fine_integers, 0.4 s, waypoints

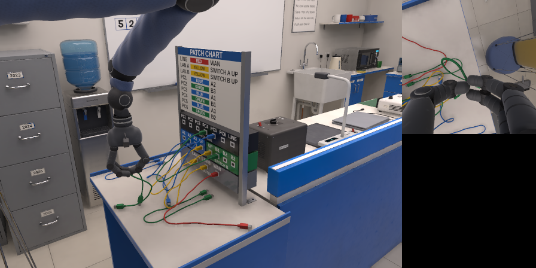R 519 -158 991, 0 0 -100, -92 38 0, 0, tips 0 -10 159, 15 5 160, -15 5 161. Base. Camera 182 -1051 1464, 55 76 -34, 80 -59 -2
51937,-15792,99091,17447,-26102,-14,0,0,-1048,15937,1517,529,16033,-1517,531,16079,0,0,0

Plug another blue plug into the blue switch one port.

53053,-26733,88862,19633,-24576,84,54,0,203,15090,1517,-465,15423,-1517,-575,15439,3,2,0
